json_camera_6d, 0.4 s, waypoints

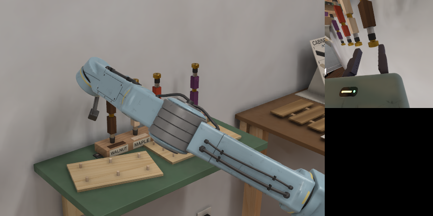R -169 -61 1412, -1 9 100, -100 0 -1, 41. Base. Camera 1598, 1 -92 -39
{"arm": {"position": [-0.169, -0.061, 1.412], "rotation": [-0.003, 0.996, -0.093, -1.000, -0.004, -0.006], "gripper": 0.041}, "base": [0.000, 0.000, 0.000]}

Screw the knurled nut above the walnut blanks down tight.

{"arm": {"position": [-0.112, -0.067, 1.397], "rotation": [0.120, 0.964, -0.238, -0.979, 0.075, -0.190], "gripper": 0.072}, "base": [0.000, 0.000, 0.000]}
